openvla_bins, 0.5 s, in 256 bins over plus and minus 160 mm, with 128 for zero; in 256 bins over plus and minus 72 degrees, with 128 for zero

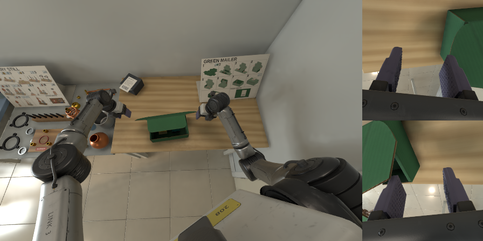R 123 -24 758, -27 34 90, 96 12 25, 54. L -326 -35 763, 28 36 89, 96 -7 -27, 54. Base. Head -31 69. Camera 1654, 0 -36 -93

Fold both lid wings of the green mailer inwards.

144 110 137 128 122 112 146 139 146 121 128 123 115 147 128 128 128 128 128
